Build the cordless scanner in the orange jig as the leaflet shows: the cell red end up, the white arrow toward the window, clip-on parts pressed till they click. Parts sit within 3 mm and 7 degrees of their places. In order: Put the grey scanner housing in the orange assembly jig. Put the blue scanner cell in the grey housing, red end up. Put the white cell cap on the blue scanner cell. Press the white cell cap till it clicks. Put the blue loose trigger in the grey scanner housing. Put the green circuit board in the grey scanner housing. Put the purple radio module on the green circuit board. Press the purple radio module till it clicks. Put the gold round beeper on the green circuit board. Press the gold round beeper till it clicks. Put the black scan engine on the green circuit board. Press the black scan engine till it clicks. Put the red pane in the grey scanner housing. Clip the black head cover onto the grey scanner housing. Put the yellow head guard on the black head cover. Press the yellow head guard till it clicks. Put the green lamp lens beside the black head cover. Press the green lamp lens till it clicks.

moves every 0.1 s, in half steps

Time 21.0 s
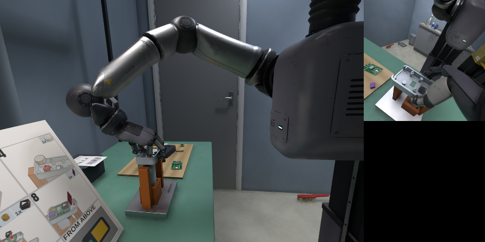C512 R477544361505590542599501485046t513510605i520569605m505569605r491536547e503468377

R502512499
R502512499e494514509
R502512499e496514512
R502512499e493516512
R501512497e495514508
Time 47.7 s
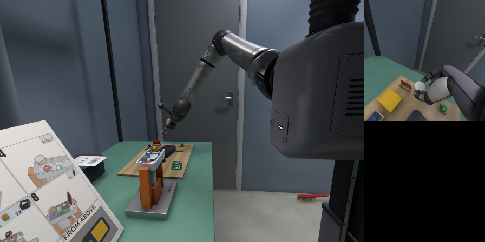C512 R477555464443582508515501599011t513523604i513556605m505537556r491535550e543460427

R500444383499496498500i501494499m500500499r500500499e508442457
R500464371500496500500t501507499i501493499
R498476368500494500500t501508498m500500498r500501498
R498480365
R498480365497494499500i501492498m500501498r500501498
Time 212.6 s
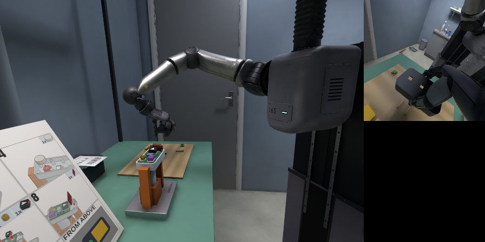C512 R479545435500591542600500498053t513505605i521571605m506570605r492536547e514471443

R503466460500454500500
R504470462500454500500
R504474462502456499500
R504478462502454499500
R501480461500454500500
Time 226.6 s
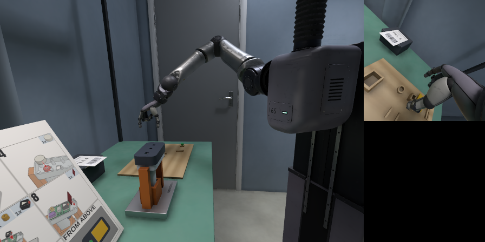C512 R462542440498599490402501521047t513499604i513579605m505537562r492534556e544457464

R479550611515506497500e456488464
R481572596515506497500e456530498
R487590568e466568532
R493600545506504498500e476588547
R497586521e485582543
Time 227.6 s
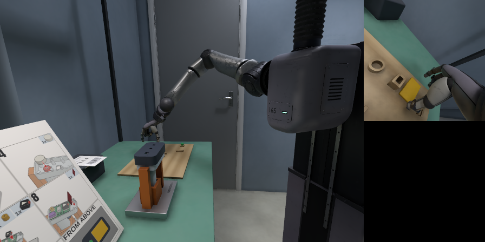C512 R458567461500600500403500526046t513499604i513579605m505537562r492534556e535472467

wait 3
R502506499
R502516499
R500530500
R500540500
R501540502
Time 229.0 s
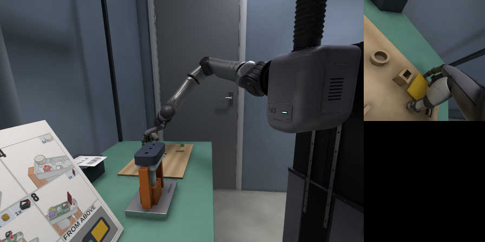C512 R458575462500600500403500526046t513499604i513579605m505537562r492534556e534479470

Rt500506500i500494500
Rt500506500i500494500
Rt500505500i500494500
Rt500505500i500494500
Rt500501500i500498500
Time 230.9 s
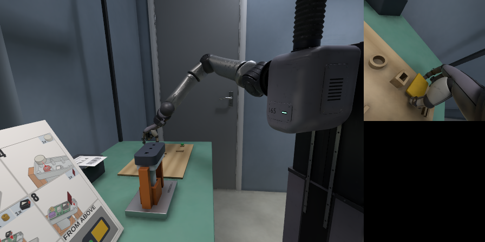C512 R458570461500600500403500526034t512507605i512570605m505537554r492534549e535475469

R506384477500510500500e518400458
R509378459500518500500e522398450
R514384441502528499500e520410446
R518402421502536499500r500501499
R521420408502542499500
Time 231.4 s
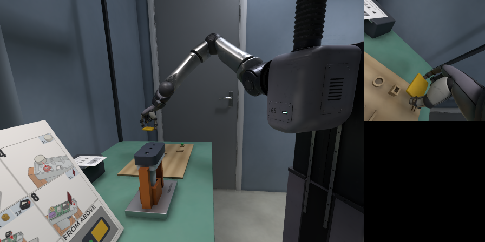C512 R460546452500600500408500540034t512507605i512570605m505538553r492535548e539455459

R521442400499544498500
R522458398499544498500
R522472398499546498500
R522480398500546500500
R522484398500546500500
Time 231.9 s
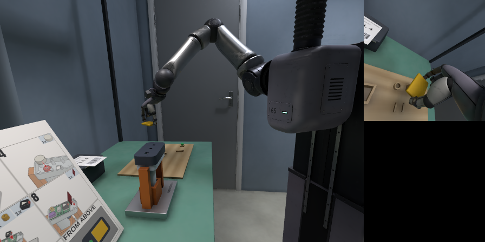C512 R465537431500600500427500568034t512507605i512570605m505538553r492536547e535446444

R522484398500544500500
R522484398500544500500
R522484398500544500500
R522484398499546498500
R522484398499546498500
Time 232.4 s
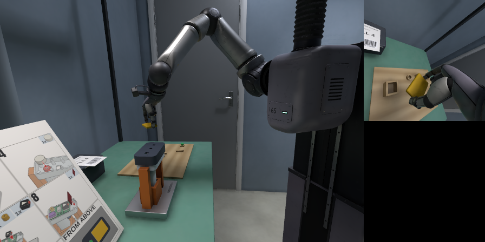C512 R469534409500600500453500588034t512507605i512570605m505538553r492536547e528444426

R522484398499546498500
R522484398500544500500
R522484398500544500500
R523484399500546500500
R525486398500546500500e488522419
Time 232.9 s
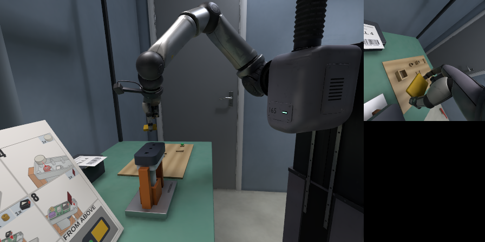C512 R474530388500600500486500599034t512507605i512570605m505538553r492536547e524447409

R523490399500544500500e489526421
R522508409498540501500e487532428
R518528424498532501500e482540440
R511542455500520500500e483536459
R505540478499510498500
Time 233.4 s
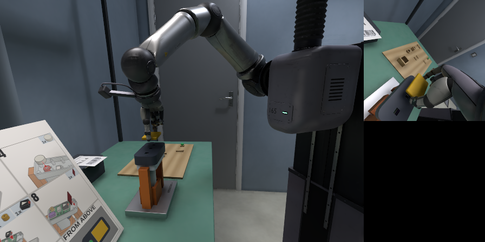C512 R478533370500600500514500599034t512507605i512570605m505538553r492536547e521454394

R501524494
hold
R503500501
hold
hold
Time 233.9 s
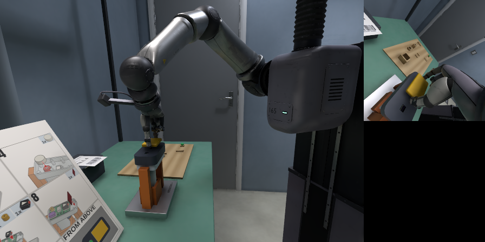C512 R478537369500600499515501599034t512507605i512570605m505538553r492536547e519456393

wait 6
R502500499501500502500
R502500499502500503500
R502504499
R502506499502500503500
R502510499
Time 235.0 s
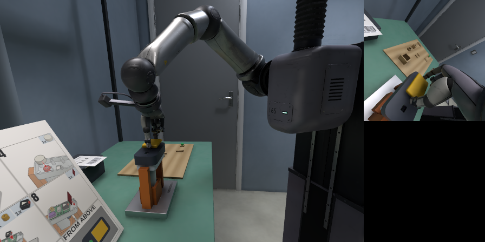C512 R478538369499600500515500599034t512507605i512570605m505538553r492536547e520456392

hold
R502504499
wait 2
Rt500513499
Rt500506500i501493500
R503498501t500499500i500501500
Rt500498500i500502500
Rt500497500i500503500
Rt500497500i500503500
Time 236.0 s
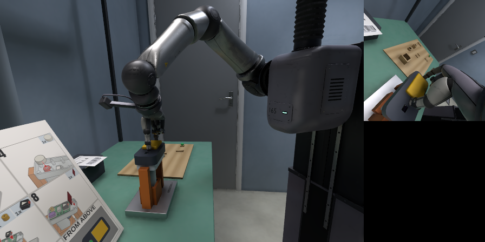C512 R478538369498600501515500599038t512504605i513573605m505538553r492536547e519456392

hold
Rt500499500i500502500m500499504r500499503
Rm500500505r500499504
Rm500500505r500499504
Rm500500505r500499505
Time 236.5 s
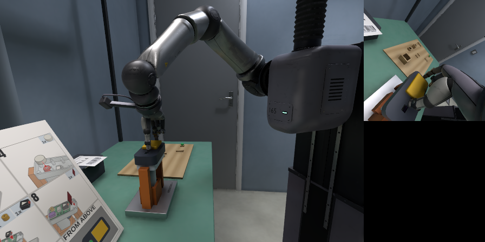C512 R478538369498600501515500599041t512502605i513576606m505537558r492535551e520456392

R502490499m500499504r500499504
R502478499r500499503
R500472500m500500502
R500478500m500500501r500500501
R500488500499500498500
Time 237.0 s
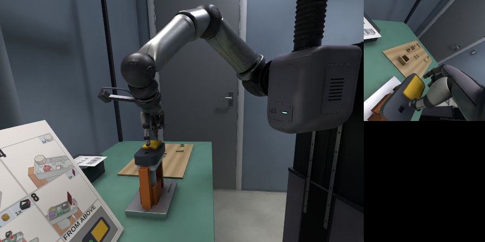C512 R478535369498600501515500599041t512502605i513576606m505536562r492534555e520455393

R501496497
hold
hold
hold
Rt500504500i500496500
Rt500511500i500489500
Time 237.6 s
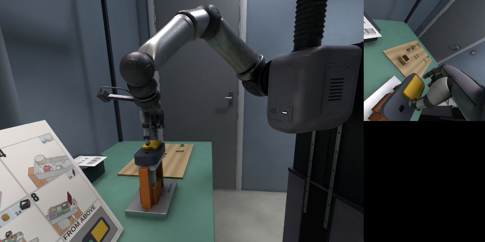C512 R478534369499600500515500599037t512504605i513573606m505536562r492534555e520455393

Rt500511500i500489500
Rt500510500i500489500
Rt500509500i500488500
Rt500508500i500487500
Rt500510500i500493500
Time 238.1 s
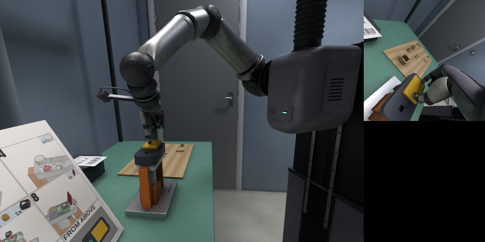C512 R478534369499600500515500599013t512520605i513554606m505536562r492534555e520455393

Rt500511500i500494500
Rt501507498i502491497m500500499
Rt500502500i500497500m500501500
Rt501505498i501494498m499500500
Rt501514495i502487495m500500498r500500498
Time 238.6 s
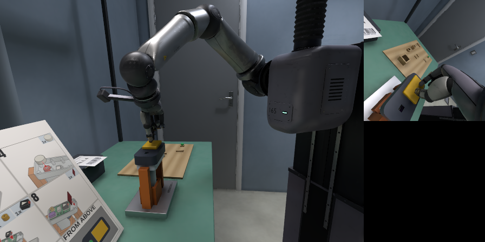C512 R478534369499600500515500599000t513530603i514545604m505537562r492534555e520455393

Rt500502499i500498499m500499500r500501500
Rt500507498i501494498m500500499r500500499
Rt500494502i499507502m500500501r500500501
Rt500501500i500501500
Rt500496502i499506502m500500501
hold
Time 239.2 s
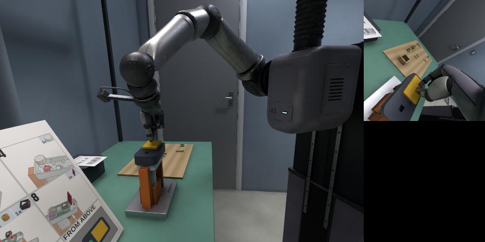C512 R478534369499600500515500599000t513531603i514546604m505537562r492534555e520455393

R503500501
R503506501
R502512499i500501500
R502516499
R502518499
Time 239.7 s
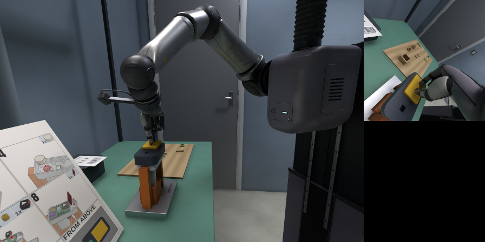C512 R478536369499600500515500599001t513529605i513549605m505537562r492534555e520455393

R502520499
R500526500
R500526500t500501500
hold
Ri499501501
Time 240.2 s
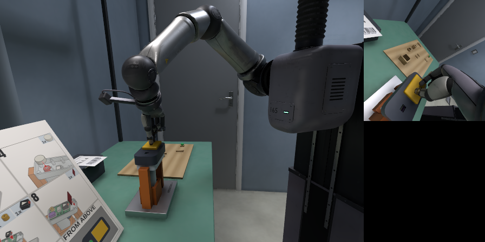C512 R478536369497600500515501599001t513528605i513548605m505537562r492534555e519456393

R500522500t499501500i499502501
R500516500
R501508497
hold
R502508499t500502499i499503500
Ri499503500
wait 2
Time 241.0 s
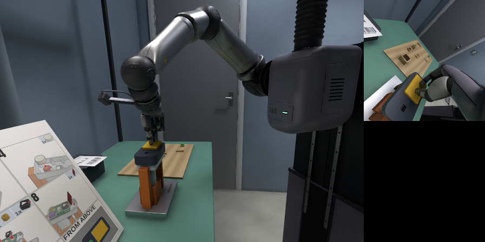C512 R478536369498600500515500599001t513529604i513549605m505537562r492534555e520456393

R501502502t500495500i499509501
R501498502t499494500i498510501
R500494500t499493500i498511500
R502488499t500496500i498510500
R502476499t500499500i499504500
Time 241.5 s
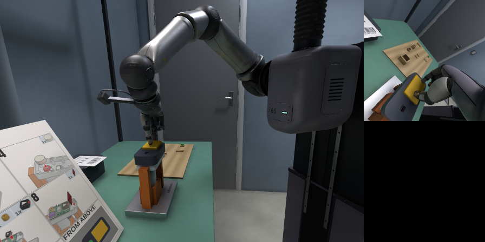C512 R478535369499600500515500599013t512522604i512561605m505537562r492534555e520456393

R504462500t501501500i501497500
R503458501i501495500
R503462501e514484500
R502474499
hold
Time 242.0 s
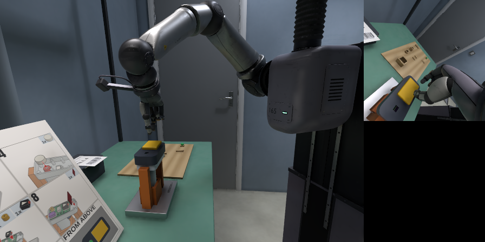C512 R478528369499600500515500599010t513523604i513556605m505536562r492534555e522452394

Ri500499500
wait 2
Rt500499501i500501501
Rt500492502i499510502
Rt500480502i499521501
Rt500472499i500527498
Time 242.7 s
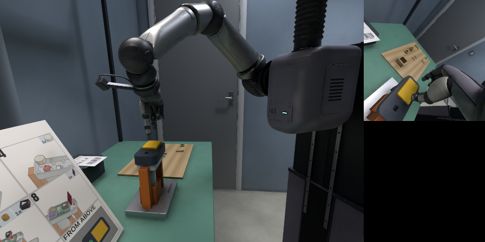C512 R478528369499600500515500599031t512510607i512571607m505536562r492534555e522452394

Rt500475497i501523496
Rt500484497i501513497
hold
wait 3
R504490507501502502500t500507501i499490499
R508482519t500511498i499483491
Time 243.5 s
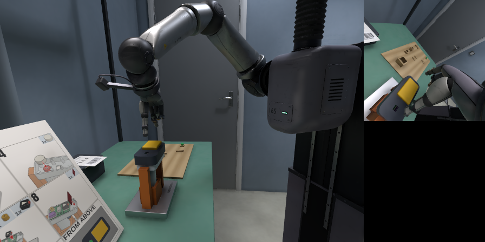C512 R478528369499600500515500599057t513491604i513586604m505536562r492534555e523452394

R515486550502504506500t500513493i500485488
R524498582503506508500t500512488i501489489
R532510612502510511500t500511489i501490495
R537516626503510512500t501511493i501490498
R540518631503510512500t501510497i501495500e537460576
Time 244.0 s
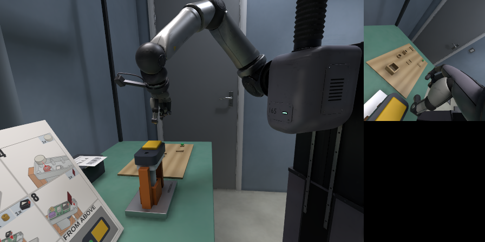C512 R483528387493600502520500598025t513511592i513563592m505536562r492534555e527444406

R540518631503510512500t500504499i500496499e541464571
R540518631503512512500t500504499i501492498m500500499r500500499
R540518631503512512500t500501500i500499500m500500501r500500501
R540518631504512514500t501502500m500500501
R539518630506510513500r500500501
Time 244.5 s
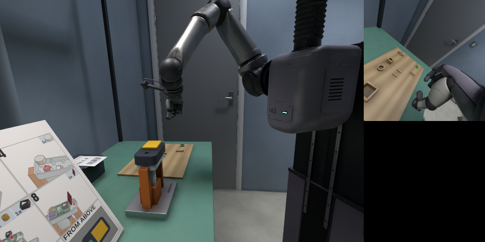C512 R490532416483598504528501596017t514518591i514558591m505536563r492534556e536438422

R539518630506510513500t500501500
R539520630506510513500
R538524628506510513500e533494540
R537532626506510513500e521500532
R531548621507510510500
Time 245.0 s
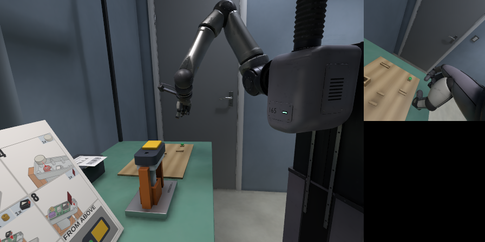C512 R498538447473596509535501594016t514519591i514560591m505536563r492534556e544437434

R527566611507510510500
R519590595505508508500
R510606577505506508500
R501614554
R498612534
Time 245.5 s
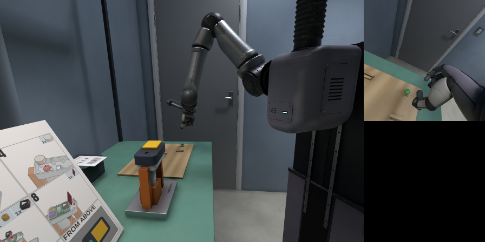C512 R501556464469594513540501592016t514519591i514560591m505536563r492534556e531446439

R495590518
R495562508501502502500
R498530501
R499512498
hold
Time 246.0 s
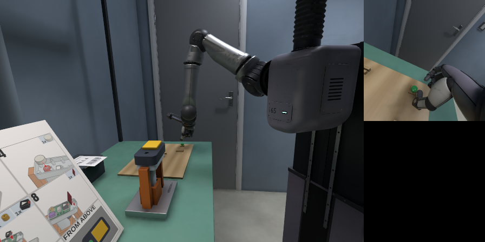C512 R500570467469594514541500591016t514519591i514560591m505536563r492534556e522457442

hold
R502498499
hold
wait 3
R500506500
R498514501
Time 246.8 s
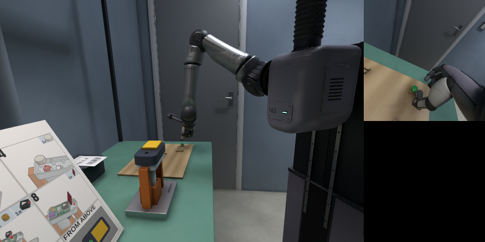C512 R500570467469594514541500591016t514519591i514560591m505536563r492534556e522457442

R495530503
R492538505500498500500
R490538507
R493528504
R496516500
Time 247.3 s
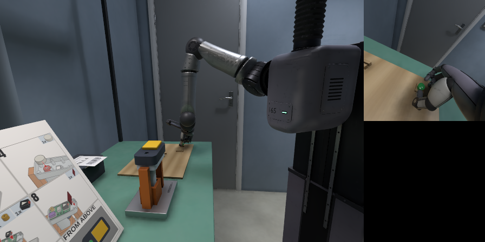C512 R499577468469594514540500592016t514519591i514560591m505536563r492534556e518464443

hold
hold
hold
Rt501504500i501496500
Rt501505500i501495500
hold
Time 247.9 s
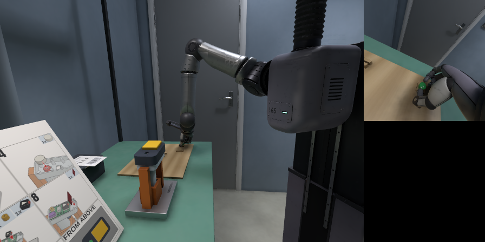C512 R498578468469594513540500592011t514522591i515556591m505536563r492534556e517465443

Rt500503500i500495500
Rt499497499i500495500
Ri500495500
Rt500497500i501495500
Ri501495500
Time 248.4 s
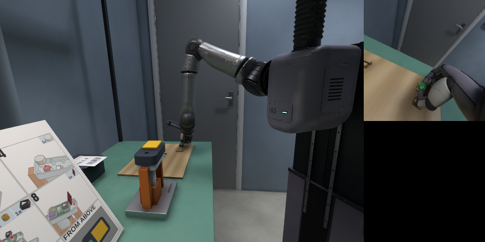C512 R498578468469594513540500592010t514520590i515549592m505536563r492534556e517465443

Ri500495500
Rt500501499i500499499r500500499
Rt500504499i500498498m500500498r500500498
Rt500506498i501496497m500500497r500500497
Rt500506498i501495497
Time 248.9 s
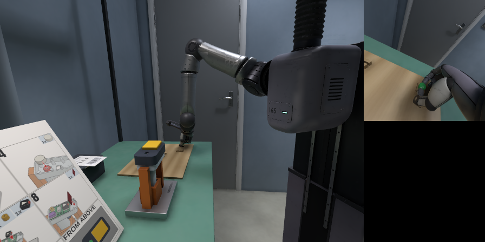C512 R498578468469594513540500592006t514523590i515548591m505536561r492534554e517465443

Rt500506498i501493497m500500497r500500498
Rm500500497r500500498
Rt500504498r500500498
Rm500500497r500500498
hold
Rm500500497r500500498
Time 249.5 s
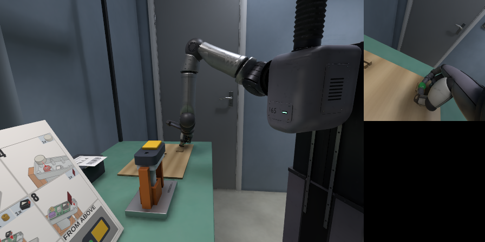C512 R498578468469594513540500592005t514525591i515548592m505537555r492534550e517465443

R502494499
R502486499
R502466499m500501499r500501498
R501442497e532452494
R497412488500496500500e550426485
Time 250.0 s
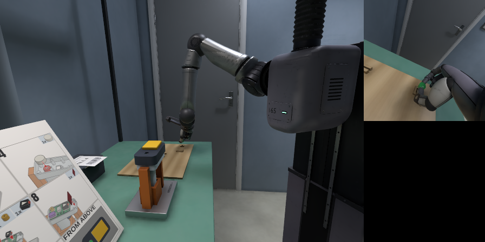C512 R498572468469594513540500592005t515525591i515548592m505537553r492535548e520461443

R498390478502492499500e566410474
R493382457502484499500m500500499r500501499
R490390437502476499500
R484408417500468500500
R480428403500460500500
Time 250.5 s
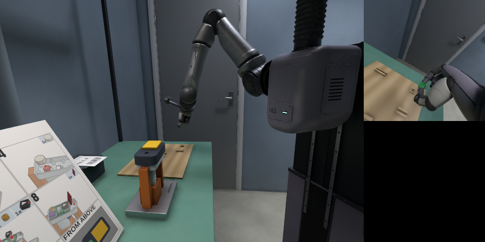C512 R496549456467594509525500597005t515525591i515548592m505537552r492536547e535442435

R478450395502456499500
R477466391502454499500
R477476391501456497500
R476482389499456498500
R477484391499454498500
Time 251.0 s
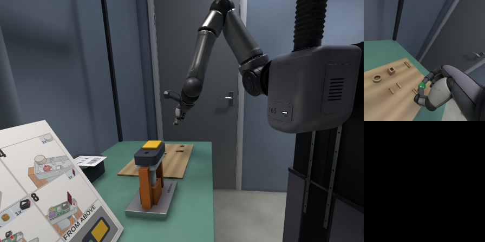C512 R491542433467594498492499600005t515525591i515548592m505537552r492536547e540437426

R478484388500454500500
R478482388500454500500
R478482388500454500500
R476482389500454500500
R476484389500454500500
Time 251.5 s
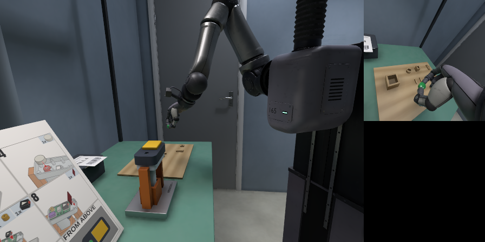C512 R486539409470594488459498591005t515525591i515548592m505537552r492536547e540435419

R476484389500454500500
R476484389500454500500
R476482389500454500500
R476482389500454500500
R476482389500454500500t499503498i502491495
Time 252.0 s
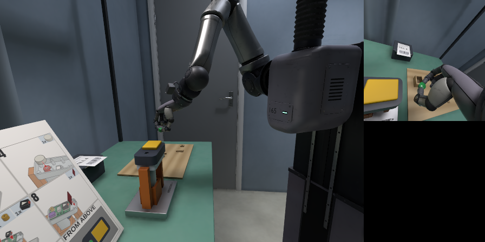C512 R481535385476595479431498572005t515525591i515548592m505537552r492536547e539436413

R478482388500454500500
R476482389500454500500
R477486391500456500500
R479506404500462500500
R485530422500468500500
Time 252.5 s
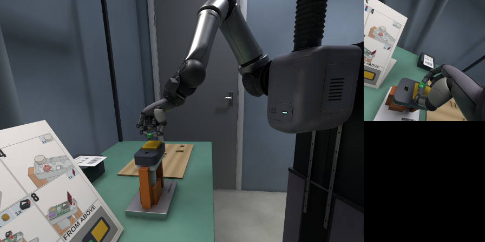C512 R477534362484595473411498547005t514525591i516548593m505537552r492536547e535438407

R492542451500480500500
R496540476
R500524493
hold
hold
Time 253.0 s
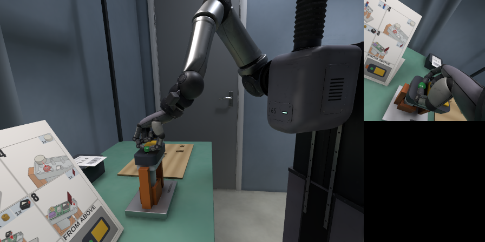C512 R476540357485595472409498541005t514525591i516548593m505537552r492536547e530443402

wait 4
R500500500
R497500499501500502500
R497502499
hold
R500504500
R502508499
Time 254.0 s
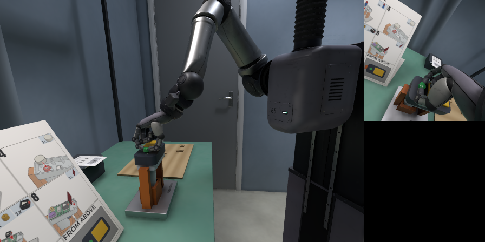C512 R475541357485595472409497541005t514525591i516548593m505537552r492536547e530443401

R502510499
hold
hold
hold
R502502499t500501499i500495497
Rt500501500i500499500
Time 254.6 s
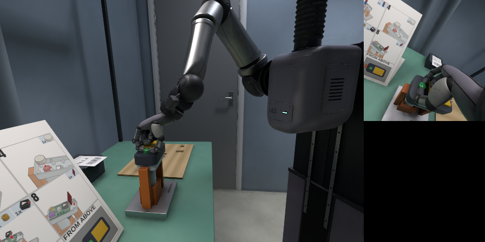C512 R475542357485595472409497541005t514525591i516548592m505537552r492536547e529444401

Rt500499500i500501500
Rt499497500i500503500
Rt499495500i500504499
Rt499494500i499508499m500500502r500499502
Ri499506499m500500505r500499504
